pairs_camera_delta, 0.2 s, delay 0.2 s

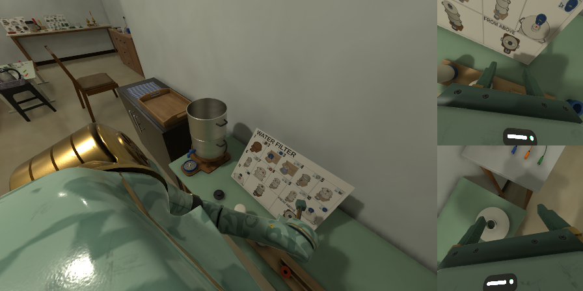R 546 556 122, 60 63 50, -12 69 -71, 110. L 256 296 564, 32 34 89, 78 44 -45, 56. Base. Head 52 44. Camera 730, 0 -71 -70

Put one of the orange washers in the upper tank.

R: position x=+0 y=+0 z=+0 | L: position x=-7 y=+99 z=-29 rotation rx=+4.3 ry=+7.2 rz=+0.9 | base forward=+0 left=+0 turn_left=+0.0
